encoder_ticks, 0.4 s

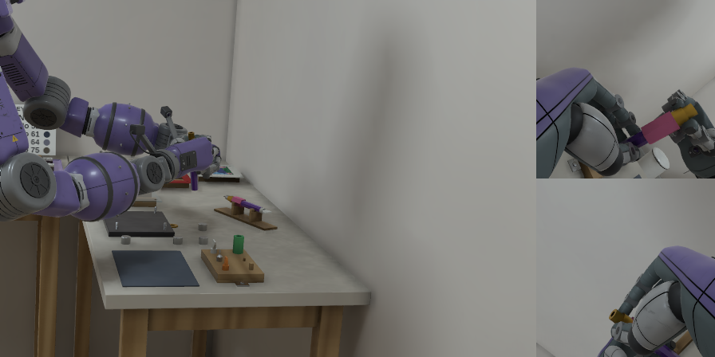R joints 32 18 -49 92 4 7 106, 463 119 229, 7 100 6, 98 -8 15, 1, tips 16 36 123, 17 60 124, 7 45 63, -10 43 56. L joints 40 33 -24 62 126 -70 -17, 477 142 169, -35 -92 -18, -93 36 -5, 7, tips 15 -35 123, 25 -57 125, 7 -58 125, -10 -42 56. Torso joints 514. Base. Camera 217 -1682 528, 22 96 -20, 97 -21 8
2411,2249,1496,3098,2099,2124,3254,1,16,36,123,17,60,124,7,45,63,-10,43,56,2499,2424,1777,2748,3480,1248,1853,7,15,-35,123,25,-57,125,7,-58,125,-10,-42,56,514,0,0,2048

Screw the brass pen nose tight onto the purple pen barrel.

2411,2249,1496,3099,2098,2124,3254,0,20,67,106,22,29,108,7,45,63,-10,43,56,2317,2426,1879,2944,3495,1474,1854,0,23,-79,95,18,-32,112,4,-33,110,-10,-42,56,514,0,0,2048
